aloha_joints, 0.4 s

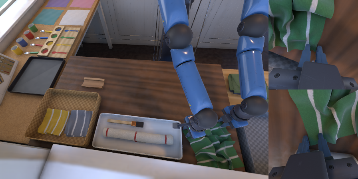R joints -9 47 27 0 -74 -88, 660 -129 833, 1 0 -100, 99 11 1, 25. L joints -15 44 33 0 -76 -71, 641 63 833, 2 0 -100, -100 -7 -2, 17. Torso joints 736. Base. Camera 772 -371 1540, -49 0 -87, 12 99 -6
[-0.267, 0.765, 0.579, -0.004, -1.330, -1.235, 0.18, -0.150, 0.821, 0.470, -0.003, -1.285, -1.528, 0.27, 0.736, 0.000, 0.000, 0.000]

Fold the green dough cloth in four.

[-0.267, 0.779, 0.541, -0.001, -1.315, -1.236, 0.28, -0.150, 0.836, 0.431, -0.002, -1.265, -1.529, 0.27, 0.736, 0.000, 0.000, 0.000]
